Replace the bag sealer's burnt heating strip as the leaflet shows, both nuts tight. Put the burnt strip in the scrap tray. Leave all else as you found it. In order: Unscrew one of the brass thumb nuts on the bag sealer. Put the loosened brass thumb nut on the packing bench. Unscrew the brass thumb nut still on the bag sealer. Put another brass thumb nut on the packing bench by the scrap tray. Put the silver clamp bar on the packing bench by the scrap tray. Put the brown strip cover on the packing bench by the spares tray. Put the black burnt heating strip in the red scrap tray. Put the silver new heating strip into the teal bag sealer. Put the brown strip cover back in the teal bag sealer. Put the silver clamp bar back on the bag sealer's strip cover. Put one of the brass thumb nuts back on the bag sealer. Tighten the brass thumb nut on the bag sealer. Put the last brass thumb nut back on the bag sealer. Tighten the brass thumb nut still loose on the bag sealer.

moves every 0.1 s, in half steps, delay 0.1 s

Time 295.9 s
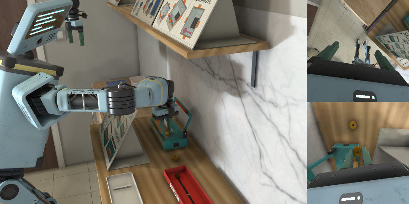C523 R503675584500600500413500451025e466606518 L388592692501600500566500425110e321573708

R487502602
R489500602
R488500600
R489500602
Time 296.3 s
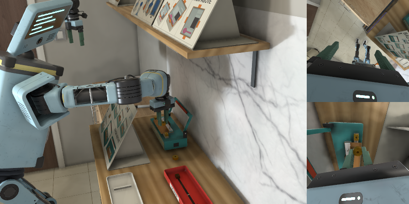C523 R501675603500600500413500451025e470606537 L388592692501600500566500425110e321573708

R488500600e501494595
R488502592e497500587
R491500579e494506576
R494510549e494508551
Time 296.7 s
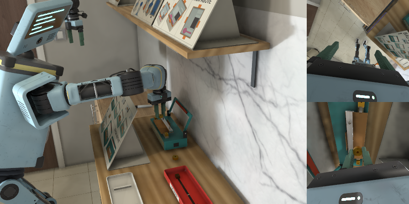C523 R498675624500600500413500451025e469607556 L388592693501600500566500425110e321573708

R499512527
R498514509
hold
hold
